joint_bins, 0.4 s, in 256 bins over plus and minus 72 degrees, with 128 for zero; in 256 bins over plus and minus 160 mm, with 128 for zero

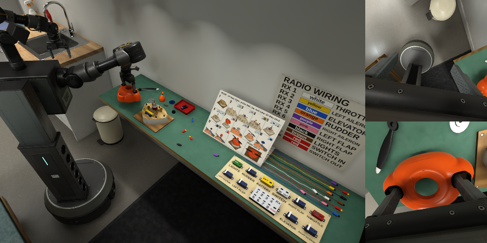R joints 0 110 -13 132 -66 6 -1, 296 -515 118, 0 0 -100, -74 -68 0, 105. L joints 143 -13 -133 90 -30 52 -159, 484 -41 289, 0 0 -100, 0 -100 0, 110. Torso joints 723. Base. Camera -1130 -772 1113, 72 -7 -69, -9 -100 0

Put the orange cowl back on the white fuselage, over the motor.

168 151 94 122 128 151 102 234 128 128 128 127 128 128 128 255 127 128 128 128
